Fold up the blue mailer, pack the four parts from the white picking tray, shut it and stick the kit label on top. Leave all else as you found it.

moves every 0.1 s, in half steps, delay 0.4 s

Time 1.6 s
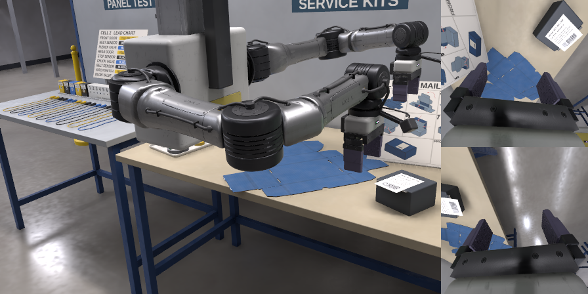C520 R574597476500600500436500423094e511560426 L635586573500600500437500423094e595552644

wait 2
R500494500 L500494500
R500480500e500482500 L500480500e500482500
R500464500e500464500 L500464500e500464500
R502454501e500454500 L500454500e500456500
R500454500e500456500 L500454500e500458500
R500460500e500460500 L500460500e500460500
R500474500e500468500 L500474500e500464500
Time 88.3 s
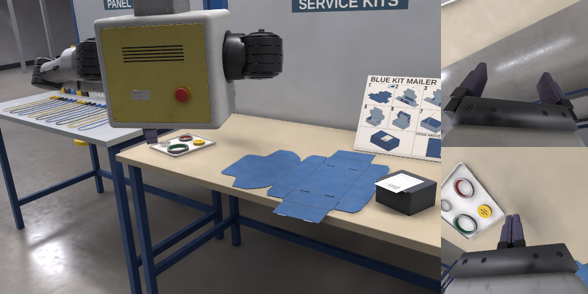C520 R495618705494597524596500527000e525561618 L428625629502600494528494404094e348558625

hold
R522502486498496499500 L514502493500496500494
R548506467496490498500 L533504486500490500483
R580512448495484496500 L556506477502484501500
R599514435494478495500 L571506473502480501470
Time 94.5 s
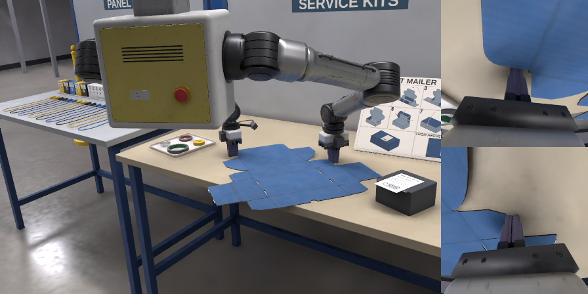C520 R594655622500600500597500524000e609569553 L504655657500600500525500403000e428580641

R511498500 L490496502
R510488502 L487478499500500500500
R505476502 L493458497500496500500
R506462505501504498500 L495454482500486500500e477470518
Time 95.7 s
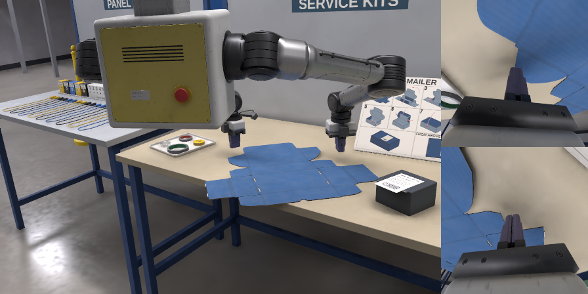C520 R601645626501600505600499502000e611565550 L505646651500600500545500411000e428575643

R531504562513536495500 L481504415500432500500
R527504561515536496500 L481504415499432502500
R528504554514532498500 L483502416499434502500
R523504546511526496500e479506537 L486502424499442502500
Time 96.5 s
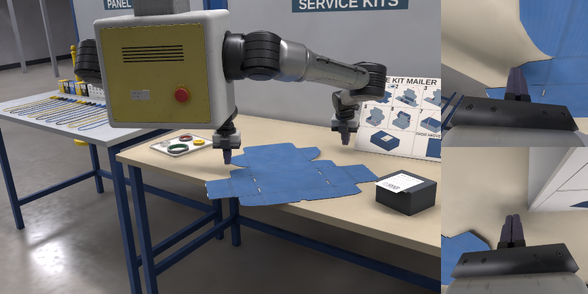C520 R613647651512597520588499452000e603571565 L497647614499600500600501490000e420589637

L500500496
R499500502
hold
hold
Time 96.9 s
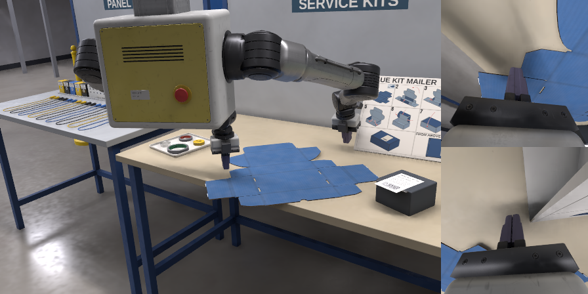C520 R616648656516596523582500443000e600572570 L496647605499600500599501514000e419596633

hold
R511510494
R520520489
R522518481
R519510478
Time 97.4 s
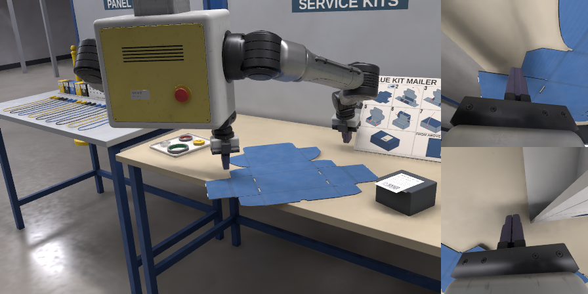C520 R616648656516596523582500443000e600572571 L496647605499600500599501513000e419596632

R516504470500496500500
R512502464500494500500
R512500459500494500500
R509500460500494500500
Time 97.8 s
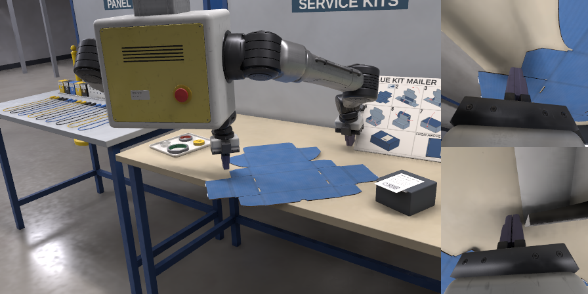C520 R619651654516596523582500443000e600573569 L496647605499600500599501513000e419596632

R508500462500496500500
R510500463500496500500
R511500461500494500500
R511500461499494502500 L500500500
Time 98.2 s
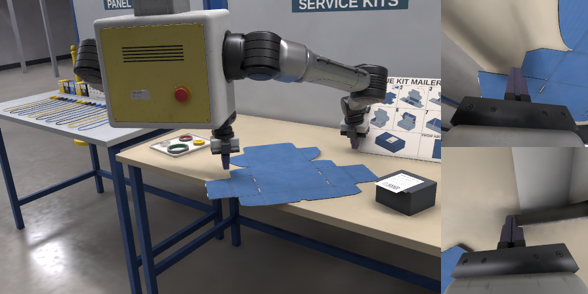C520 R622651647515596523584500446000e604572562 L496647605499600500599501513000e419596632

R510500463499494502500
R505500469500494500500e513484477
R488496483498494499500e508486488
R466492498496490500500
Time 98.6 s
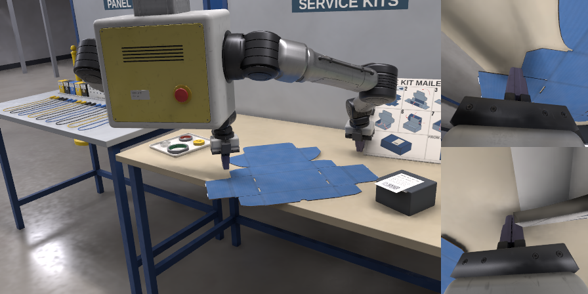C520 R624651638514596524586500450000e608571554 L496647605499600500599501513000e419596632

R449492490488478501500
R441492476481464503500
R435492464479454504500
R430492462476452505500
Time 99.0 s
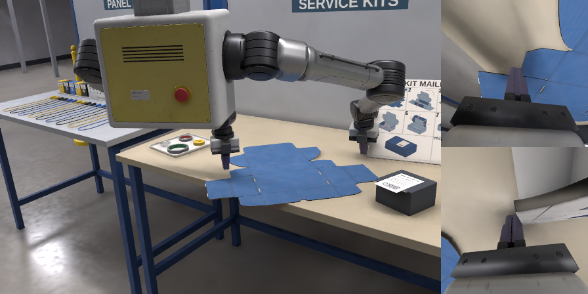C520 R624651632513596524589499454000e611568549 L496647605499600500599501513000e419596633

R433492463477454503500
R442492467481458503500
R459494475486470502500
R474496484490482502500
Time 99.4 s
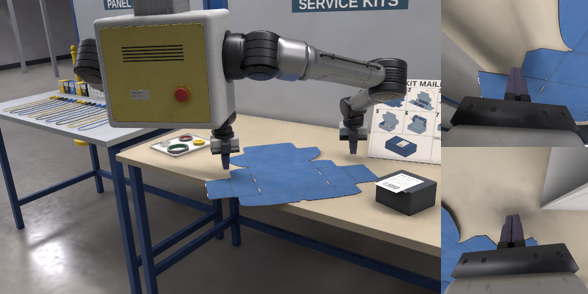C520 R612649627507599515597497477000e611566548 L496647605499600500599501513000e419596632

R487498494495490502500
hold
hold
hold
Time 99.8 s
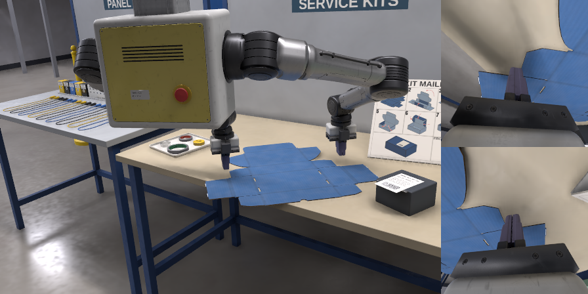C520 R599647620503600503600497507000e612565547 L495647605499600500599501513000e419596632

R500522500 L496520509500502500500
R499540502 L494536519500504500500
R496540500 L493534515e496502498
R495526502 L502524505
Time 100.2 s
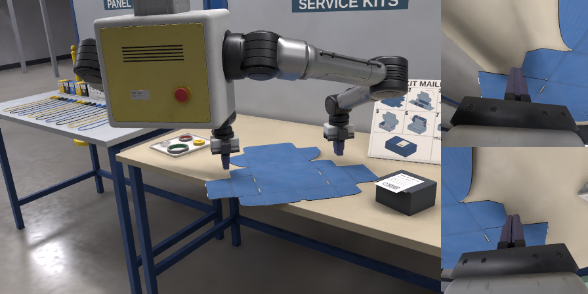C520 R598647620502600500599498511000e612565547 L496647605499600500599501513000e419596632

R496516500 L508516501
R495508498 L510510498
R490504498 L511504500
R487502499 L512502503
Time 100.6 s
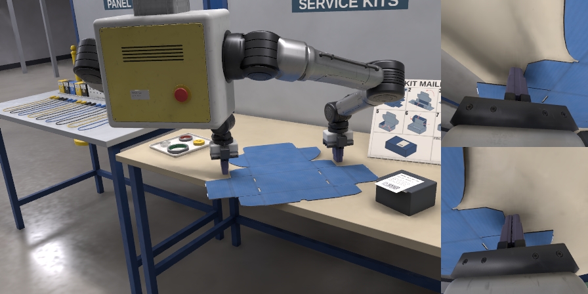C520 R597654620501600500599499511000e611568549 L494654608498600500599502511000e418597632

R487502499
L505500502
R493502497499504502500e502494501 L506500511500504500500
R494500493499508502500 L506500527500510500500
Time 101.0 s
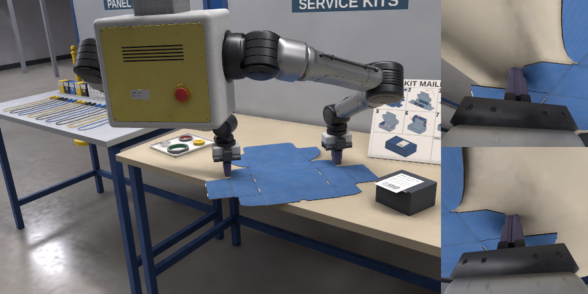C520 R596655620502600500599498511000e610569550 L497655608499600500599501512000e420597631

R498500486499514502500 L508500545501516498500
R497500483499520502500 L509500559502520496500
R496500480501526503500 L510500570502524496500
R493500477501528503500 L512500580501528498500e506468520
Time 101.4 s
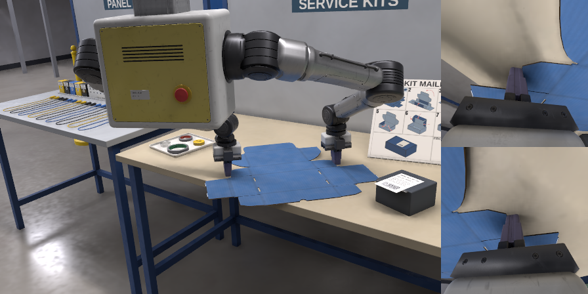C520 R596655619503600500600497509000e610569550 L497655609497600499600503509000e420597631

R491500476499530502500 L517500580501530498500e513468519
R488502477499530502500 L520500582502530496500e516474514
R486502478500528504500 L523500581502530496500e522478510
R480502476500528504500 L525500575501530498500e527478508
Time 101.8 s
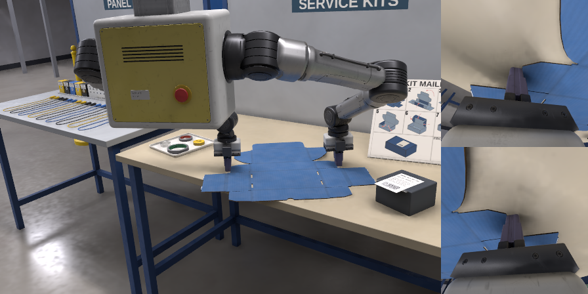C520 R597655615503600500600497492000e611568547 L497655621497600499600503493000e420593634

R477500474499530502500 L527500567501530498500
R474500475499530502500 L528500565502530496500
R469502477501530503500 L530500566502530496500
R466502478501528503500 L530500564502528496500
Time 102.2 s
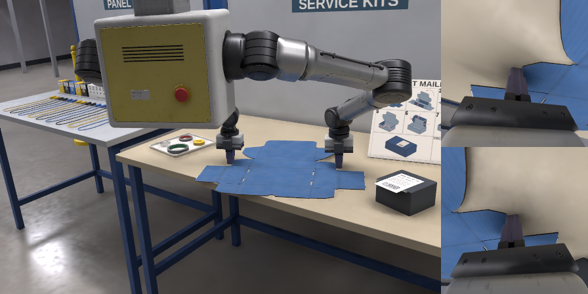C520 R596655610503600500596497471000e612567542 L501655639497600500595503470000e423587638

R463502479500526504500 L529500553501526498500
R465502480500522504500 L522500538501524498500
R470502484501516503500 L520500529499518497500
R475500491499512502500 L518500519499512497500
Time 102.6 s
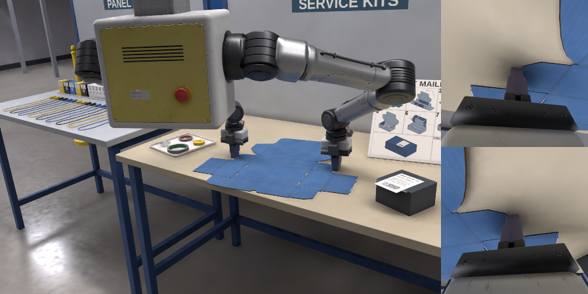C520 R592655604503600499586497450000e613567539 L505655653498600501587502450000e429583639

L510500507
R490502502501502503500 L507500499501502498500
hold
hold
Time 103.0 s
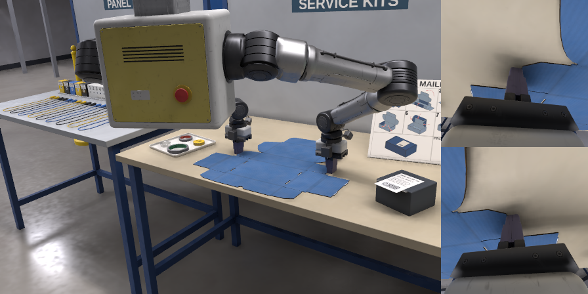C520 R587655600503600499578497437000e613567536 L509655662498600501578502437000e436582637

R491488505
R489476506
R487462509
R482454516
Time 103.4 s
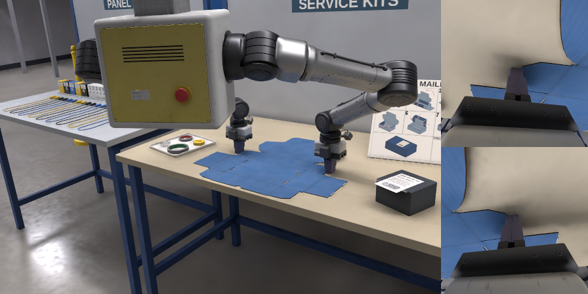C520 R586655599502600499576497436000e613567536 L509655663497600501577503436000e438582637

R471452524503500503500
R461456533504500506500e499492522
R450466543506498507500e495500535
R439482552506498507500e489512548
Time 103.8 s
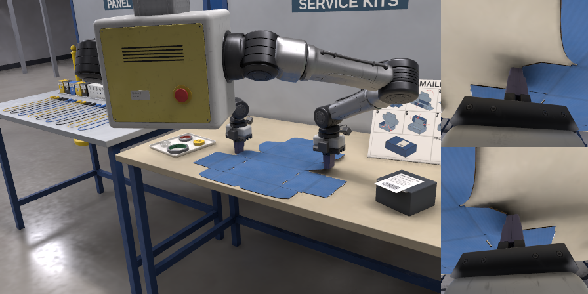C520 R585649600502600498576497436000e614566535 L509655663497600502577503436000e438582637

R438504549506500507500
R445516545507500508500
R451534540507500508500
R459544532506500507500
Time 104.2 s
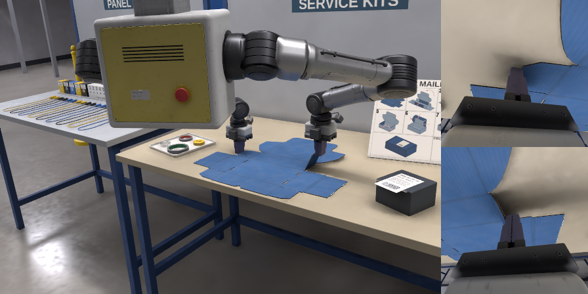C520 R576641607499600501577501436000e614564539 L510655663498600502577503436000e438582637

R471546520504500506500
R482542510
R488538501
R491530500
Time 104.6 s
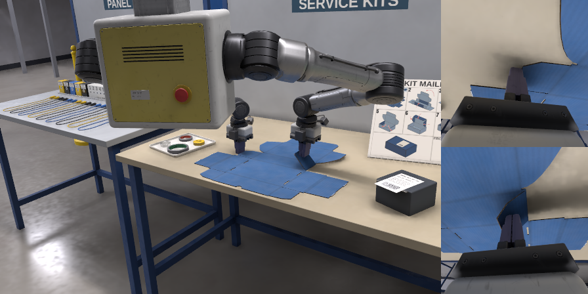C520 R565646616494600505576508436000e610570549 L510655662498600501577502436000e438582637

R494522499
hold
hold
L501500498
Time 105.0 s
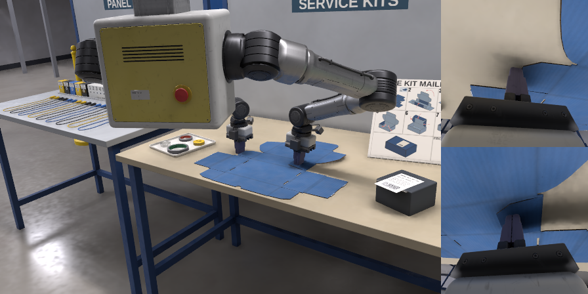C520 R562653619492599507576510436000e607575553 L510655662498600501577502436000e438582637

L504500495
L504490495
L505478494
R494522499 L509468491e498480510
L515460487e500474511
L522454481497500497500
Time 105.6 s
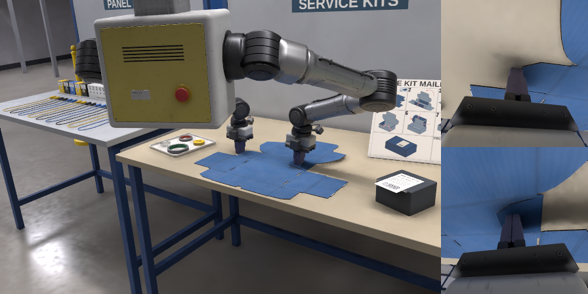C520 R562653619492599507576510436000e607576553 L510655662498600501577503436000e438582637

L529454474496500494500
L542462464
L550474457495502496500
L558492449494502493500
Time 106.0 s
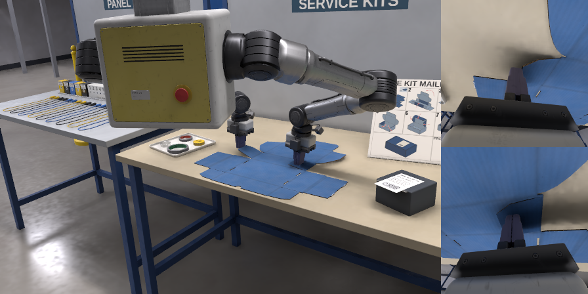C520 R562653619492599507576510436000e607576553 L512648661498600502577503436000e437578639

L552506453494500493500
L545520459494498493500
L541534463494498493500
L531544470494500493500
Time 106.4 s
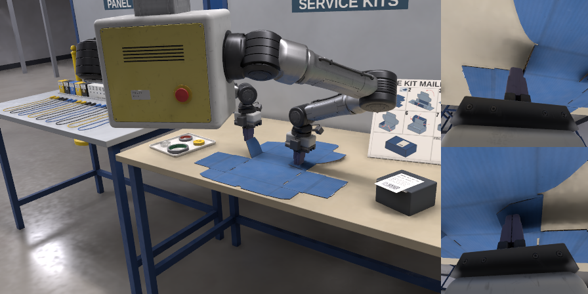C520 R562653619492599507576510436000e607576553 L521640654501600499576499435000e441575639

L521546479496500494500
L509540489e517514481
L503530493
R494512499 L499502497
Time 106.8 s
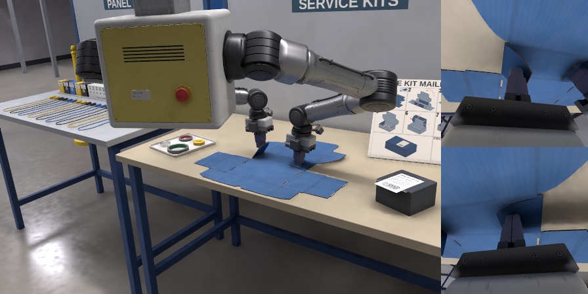C520 R562653619492599507576510436000e607576553 L531645645506600494577492436000e449579633

R494500499 L496476500
R496488500 L495462502
R497476501 L497462501
R502470501 L502460501
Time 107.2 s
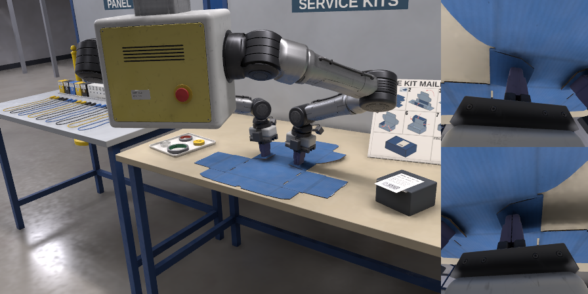C520 R562653619492599507576510436000e607576553 L534653642508599493577490436000e454583629

R504472502 L499460502
R502472501 L490456507
R500472500e507482499 L479452517503500503500
R501472503e506480501 L457458538506500507500e466466531
